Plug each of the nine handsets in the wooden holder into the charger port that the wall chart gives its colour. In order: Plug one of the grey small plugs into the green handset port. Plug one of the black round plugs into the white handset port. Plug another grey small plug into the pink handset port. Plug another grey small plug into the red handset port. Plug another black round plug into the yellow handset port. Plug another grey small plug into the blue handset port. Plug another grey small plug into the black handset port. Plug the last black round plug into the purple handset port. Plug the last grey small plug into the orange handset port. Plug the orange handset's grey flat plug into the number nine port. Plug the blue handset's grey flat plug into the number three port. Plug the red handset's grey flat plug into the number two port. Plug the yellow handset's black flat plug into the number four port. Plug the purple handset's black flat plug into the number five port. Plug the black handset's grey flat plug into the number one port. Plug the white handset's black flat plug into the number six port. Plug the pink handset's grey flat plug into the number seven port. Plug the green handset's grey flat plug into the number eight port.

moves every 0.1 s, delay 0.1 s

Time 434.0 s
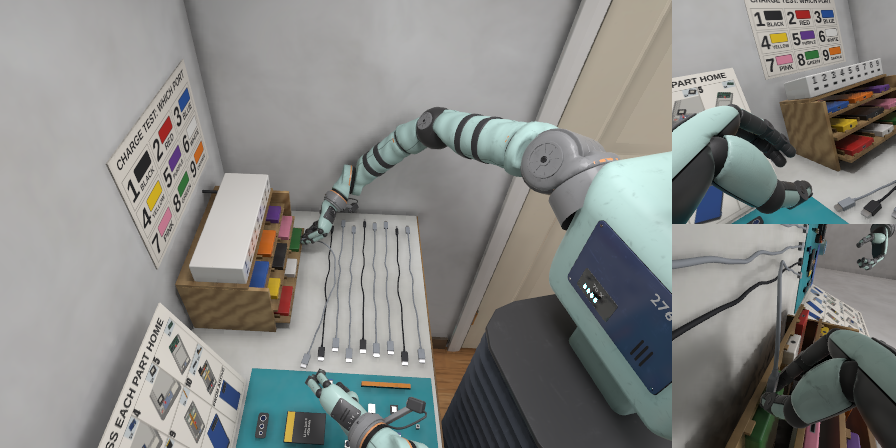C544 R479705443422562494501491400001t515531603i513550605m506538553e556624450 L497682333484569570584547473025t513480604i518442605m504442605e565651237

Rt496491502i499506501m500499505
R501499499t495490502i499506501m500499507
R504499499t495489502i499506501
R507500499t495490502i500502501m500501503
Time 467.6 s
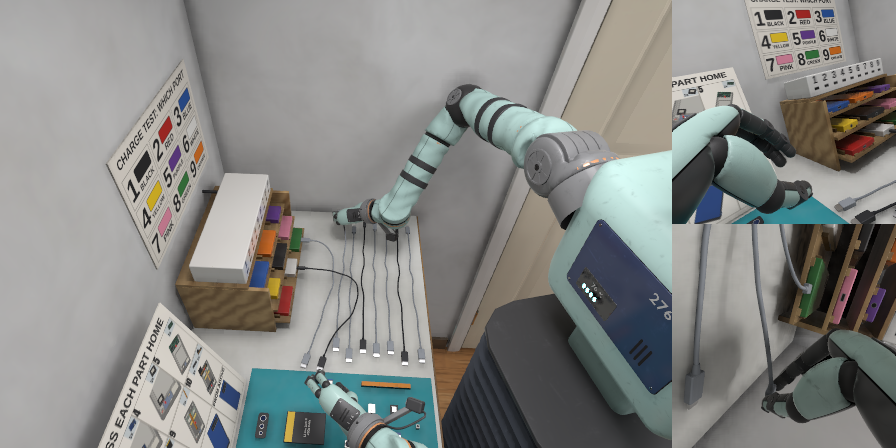C544 R504702463476560577405501469001t512531605i513551606m506537557e573614459 L496682333484569570584547473025t513480604i518442605m504442605e565651237

R498490494498484499500
R498491494498483499500t501507498i501493498
R498491493499483499500
R498491492499484500500
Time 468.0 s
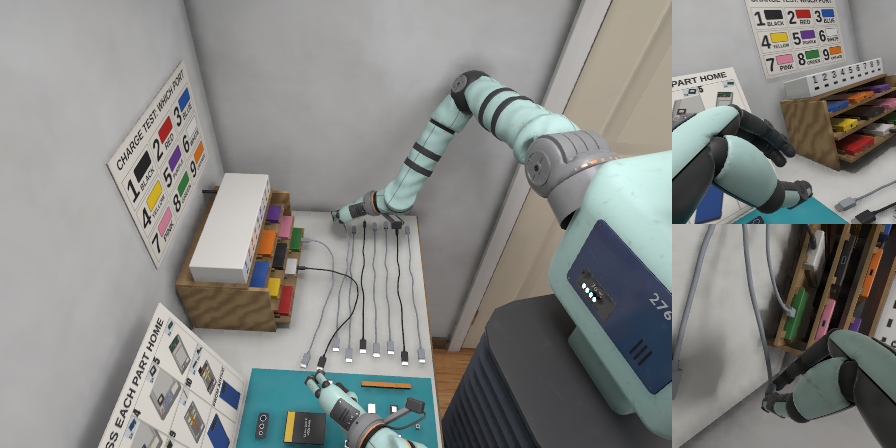C544 R502698460459562567416502446000t512531605i513551606m506537557e575607461 L496682333484569570584547473025t513480604i518442605m504442605e565651237

R496491491498484500500
R495491490498484499500m500501499
R495491489499484499500
R495491488499483500500
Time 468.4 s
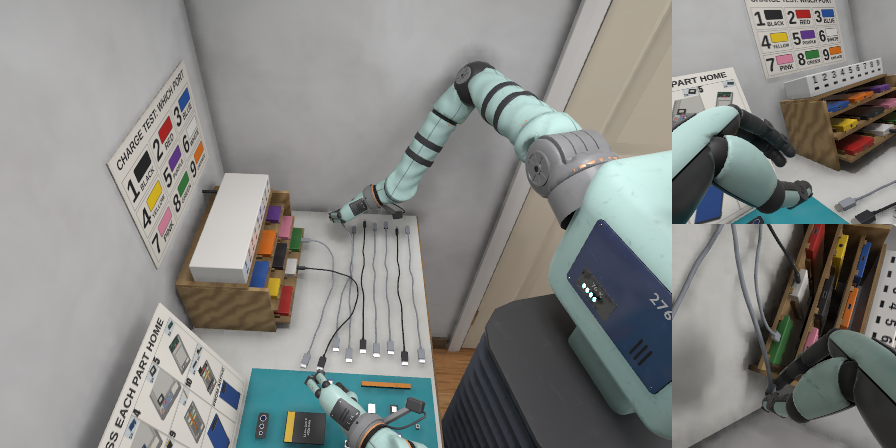C544 R500695455445564554431502428001t512531605i513551606m506537556e576603461 L496682333484569570584547473025t513480604i518442605m504442605e565651237

R494492487498483500500t501506498i501494498
R493493488498484499500m500499501
R491493489499484499500
R491494489499483499500t500506498
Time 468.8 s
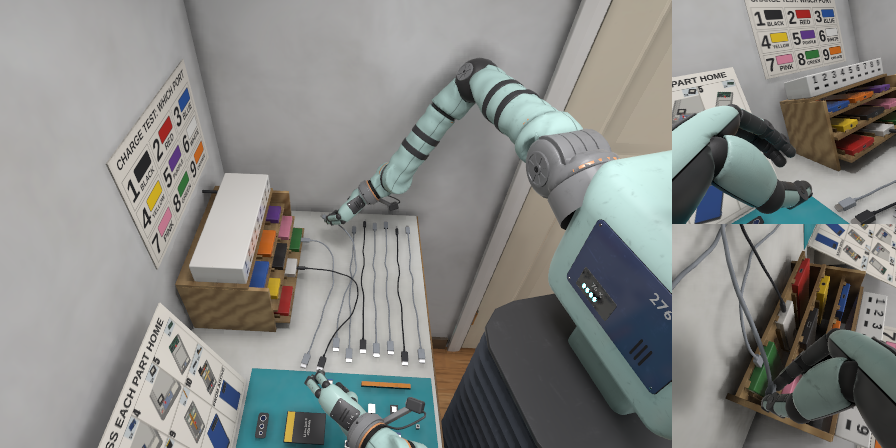C544 R495693450434565538451501413000t513531605i513551606m506537556e576602461 L496682333484569570584547473025t513480604i518442605m504442605e565651237

R491495490499484500500
R489496490498484500500
R487498491498484499500
R486500493499484499500
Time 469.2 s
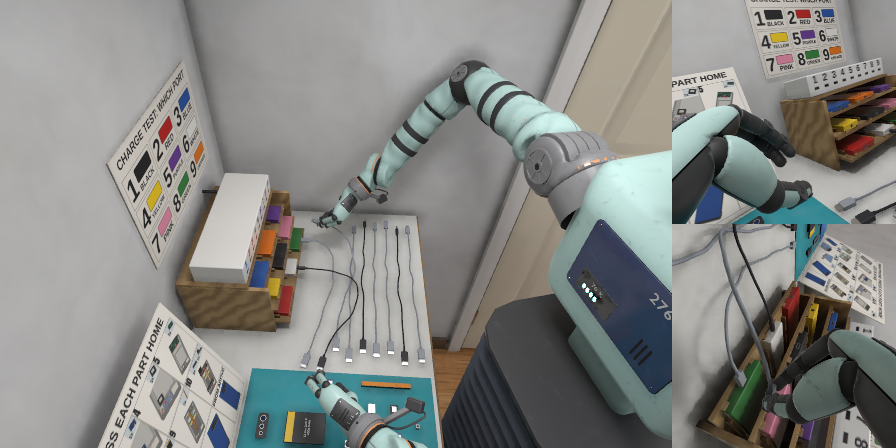C544 R490692445427566519474499404000t512531605i513551606m506536557e571604460 L496682333484569570584547473025t513480604i518442605m504442605e565651237

R485501495499486499500
R485501496499488499500
R487501497500491499500
R491501497500493499500
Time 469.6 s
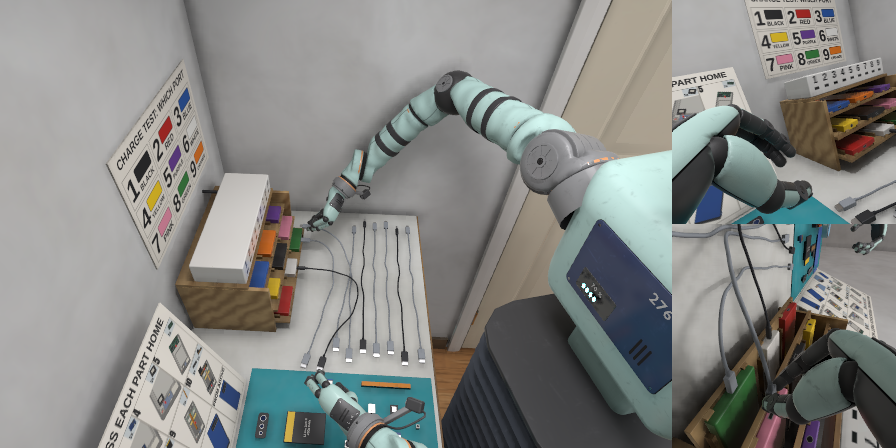C544 R483694444426567505492498400000t512531605i513551606m506536557e563609457 L496682333484569570584547473025t513480604i518442605m504442605e565651237

R494500498500496500500
R497498499500498500500
R500498499
hold
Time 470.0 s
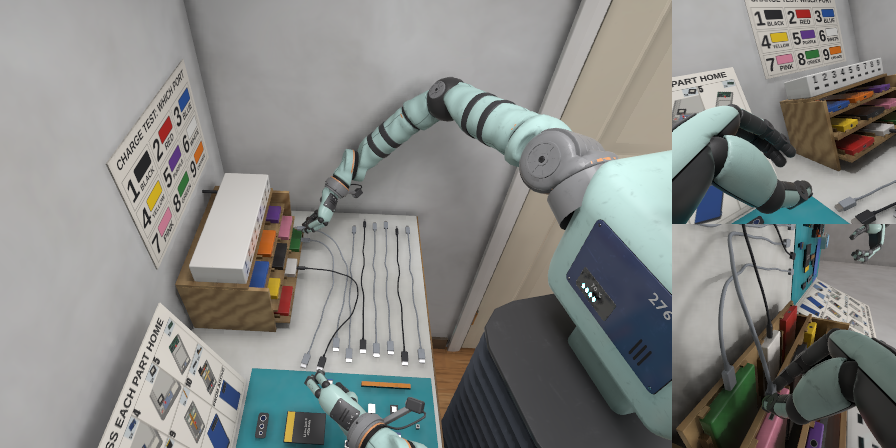C544 R481694443426568501496498400000t512531605i513551606m506536557e561610456 L496682333484569570584547473025t513480604i518442605m504442605e566651237

R501498499
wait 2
R498497500498500498500
R496497500497501496500
R495497500497502495500
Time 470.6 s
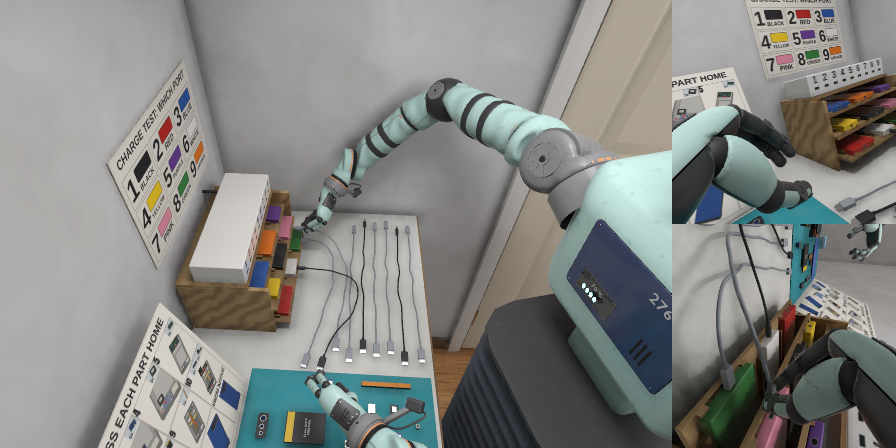C544 R479694443429570500495495400000t512531605i513551606m506536557e560611455 L496682333484569570584547473025t513480604i518442605m504442605e566651237

R496497500497503495500
R498497499
hold
R501498499500500500500
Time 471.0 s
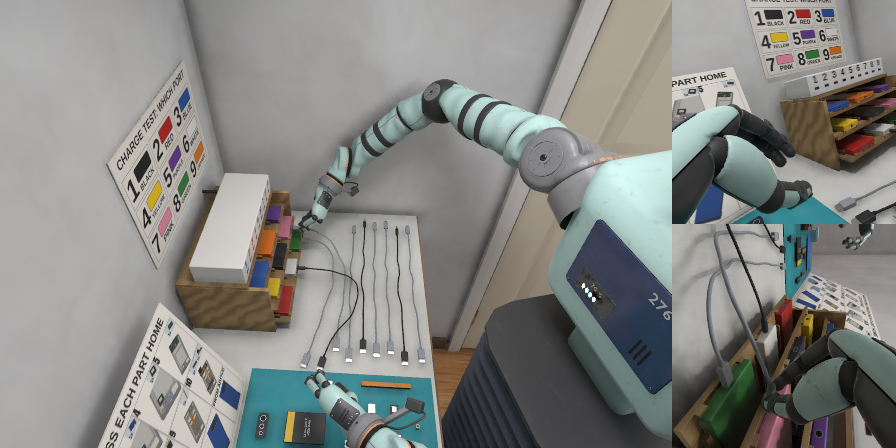C544 R478694444432573500493493401000t512531605i513550605m506536557e558611454 L496682333484569570584547473025t513480604i518442605m504442605e566651237

hold
hold
R501499500
R501500500
hold
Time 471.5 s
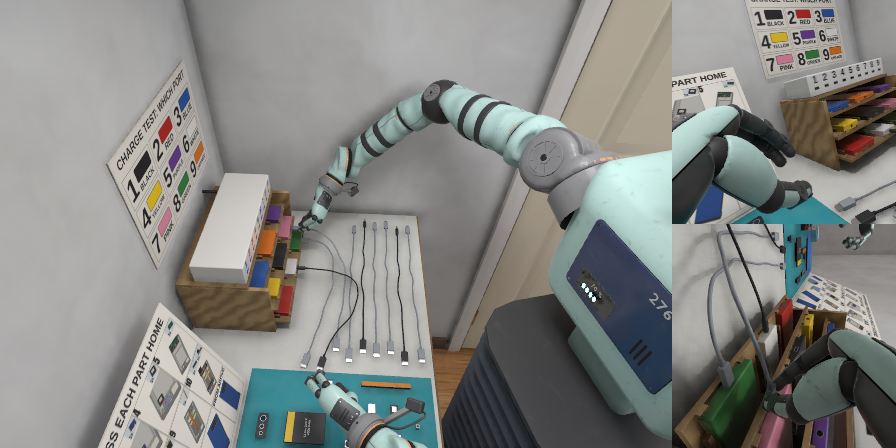C544 R478694444432573500493493401000t512531605i513550605m506536557e558611454 L496682333484569570584547473025t513480604i518442605m504442605e566651237

R500498499t502506499
R499497499
hold
R499497499
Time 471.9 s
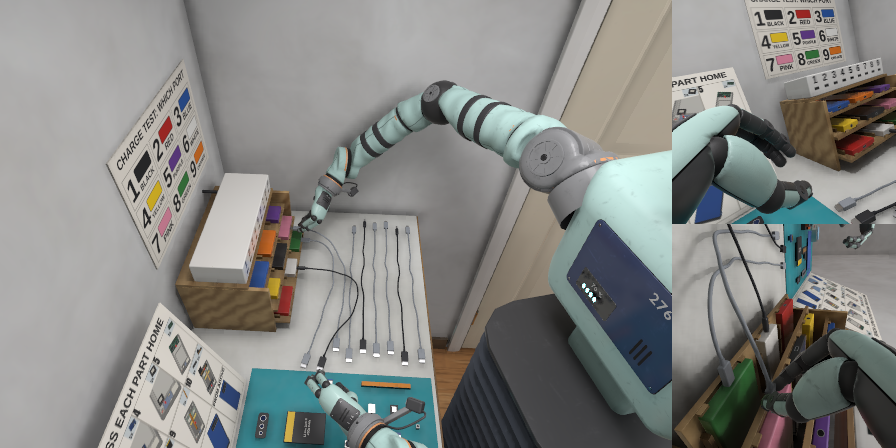C544 R478694444432573500493493401000t513531605i513550605m506536557e558611454 L496682333484569570584547473025t513480604i518442605m504442605e566651237

hold
hold
hold
R500498499501500500500t499507497i501493498
R500498499503499500500t499508497m500501499
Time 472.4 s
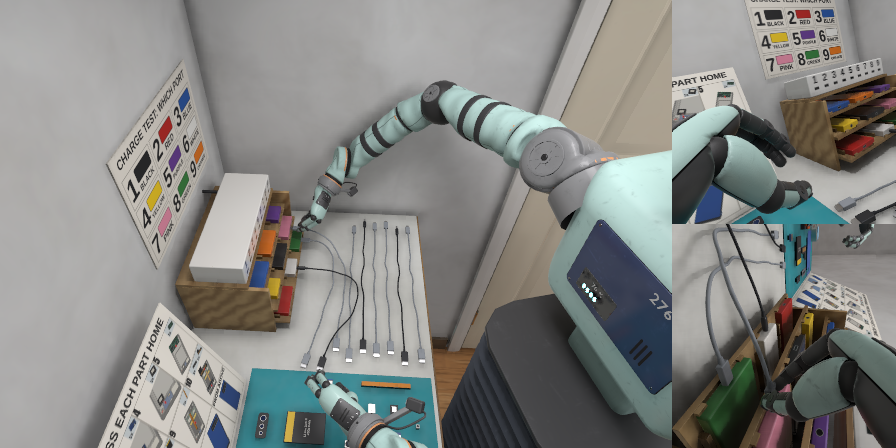C544 R477694444432573500493493401000t514531605i513550605m506536557e558611454 L496682333484569570584547473025t513480604i518442605m504442605e565651237

R500498499505499500500t499509497i501492498m500501498
R500498499506499500500t500510497i502491498
R500498499506499500500t500509497m500500498
R499498499506499500500i501490497m500500498
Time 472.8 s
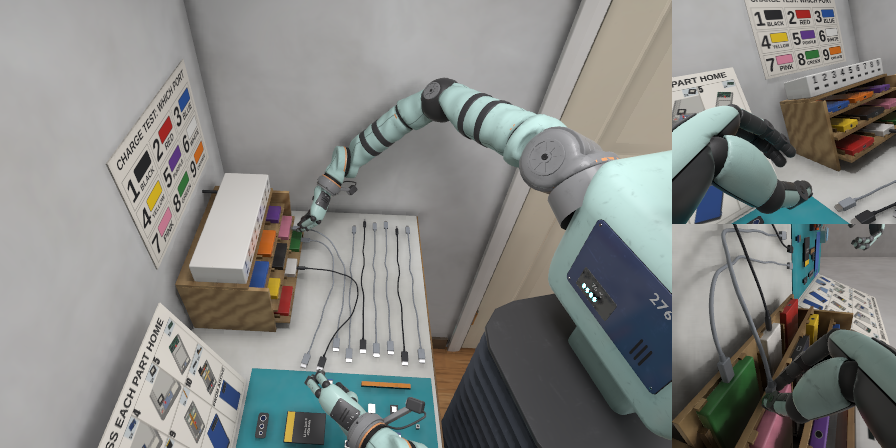C544 R477694444432573504494500400000t513532605i514551606m506537555e557609454 L496682333484569570584547473025t513480604i518442605m504442605e565651237

R499498499505500500500
R500498499503500500500
hold
hold
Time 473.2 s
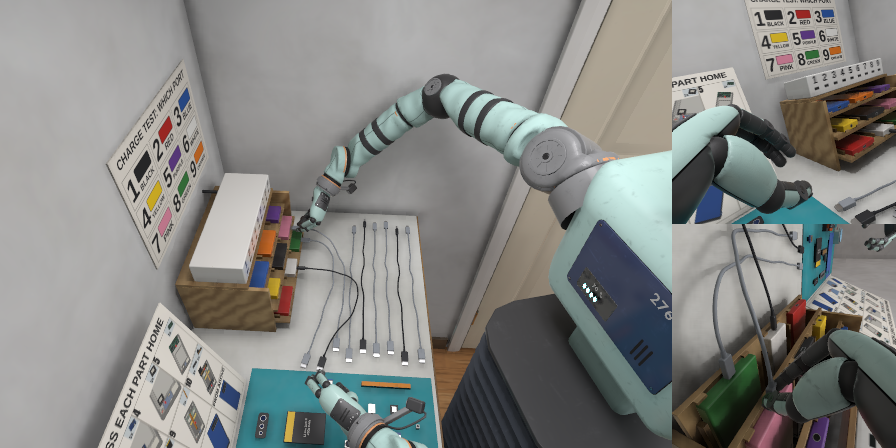C544 R477693444432573508495506400000t513532605i513550606m506537553e557608454 L496682333484569570584547473025t513480604i518442605m504442605e565651238

R499499500t500513495i502486495
R497499500t500516493i503483493
R496499500t500517493
R496499500i503483493
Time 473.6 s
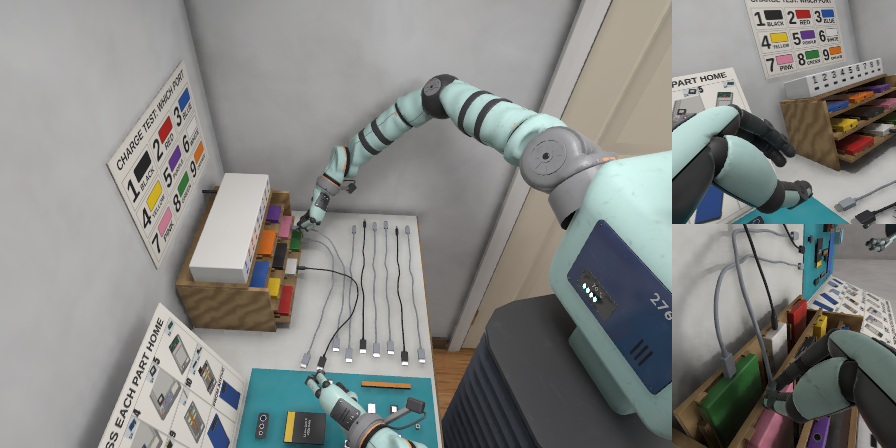C544 R477694444432573508495506400000t513533604i513550606m506537553e557608454 L496682333484569570584547473025t513480604i518442605m504442605e565651238

R496499500
R496499500
R495499500
hold
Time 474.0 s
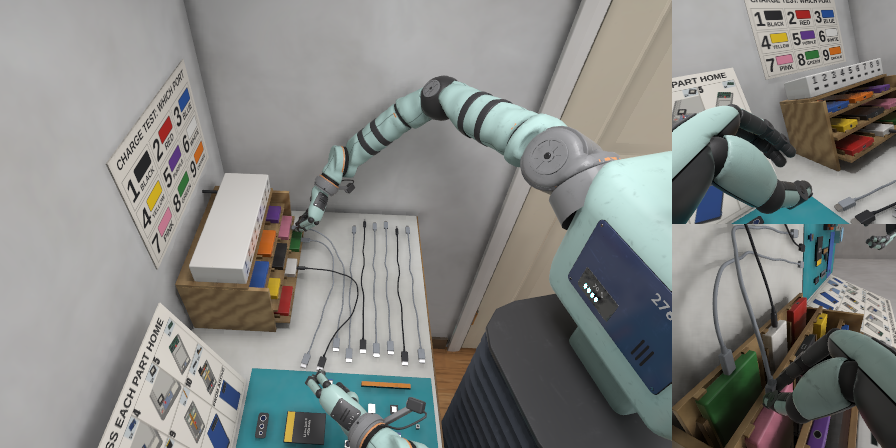C544 R476694444432573508495506400000t513533604i513550605m506537553e556609453 L496682333484569570584547473025t513480604i518442605m504442605e565651238

R497499499t502513495
R497499500
hold
hold
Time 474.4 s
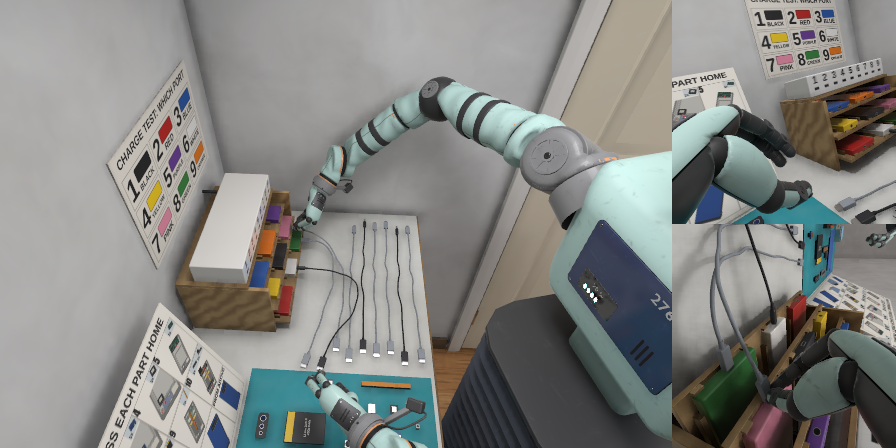C544 R474693444432573508495506400000t513537603i514546604m506537553e556609453 L497682333484569570584547473025t513480604i518442605m504442605e565651238

R499501500
hold
hold
R499499500t501510495i502488495
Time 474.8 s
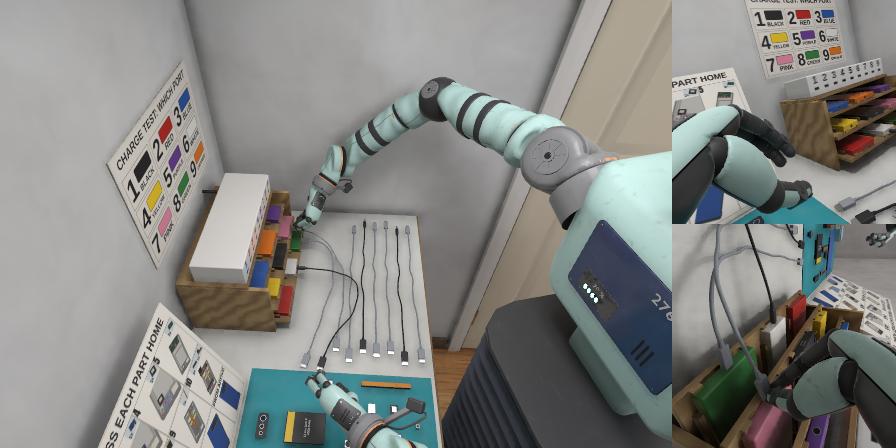C544 R474693444432573508495506400000t513537603i514546604m506537553e555609453 L497682333484569570584547473025t513480604i518442605m504442605e565651238

R500497500t500503498i501494498m499500503
R503496499503500500500t499491501i499505501m499499504
R506497499505500500500i499504501m499499508
R509497498504500500500t500486502i499510501
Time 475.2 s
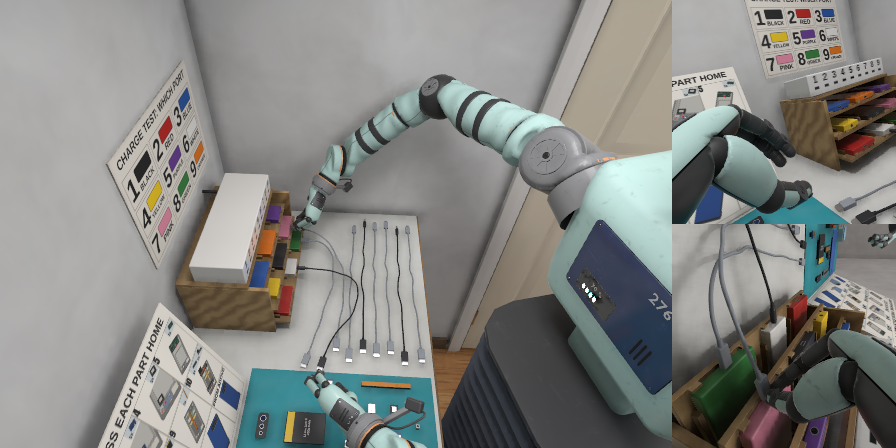C544 R475693444432573511495510401000t513532604i513549605m505536557e557607454 L496682333484569570584547473025t513480604i518442605m504442605e565651238

R510498497i499508500m500500504
R509499498m500500502
R506500499i500502500m500500501
R503499499t500499500
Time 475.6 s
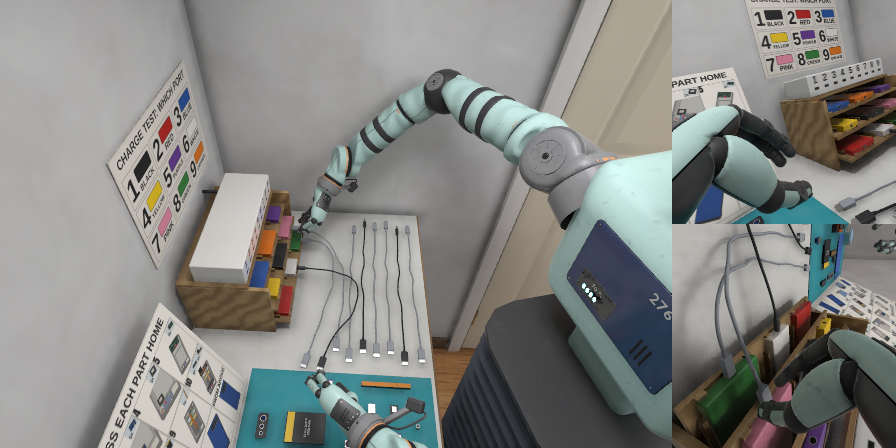C544 R478693443432573512495511401011t513523605i513556605m505536562e558605455 L496682333484569570584547473025t513480604i518442605m504442605e566651237

hold
hold
hold
R501500499498500502500
R501502500496500504500
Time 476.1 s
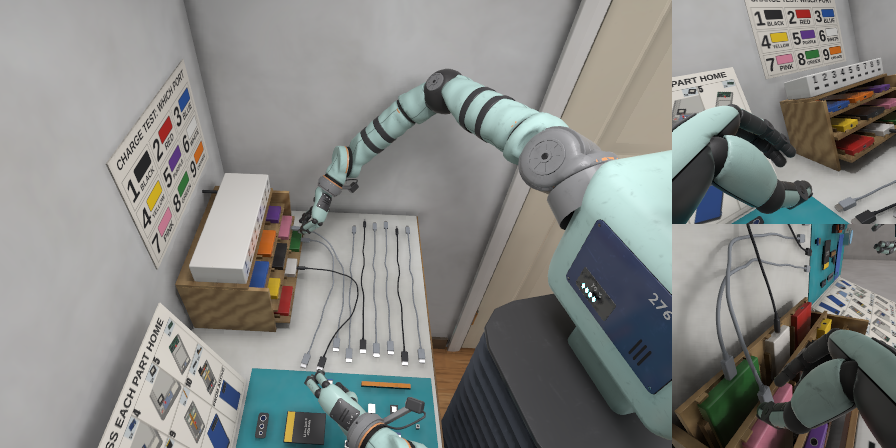C544 R478693443432572511495511401011t513523605i513556605m505536562e559606455 L496682333484569570584547473025t513480604i518442605m504442605e566651237

R501503500495500505500
R501503500495500506500
R501503500496501506500
R501502500497501505500
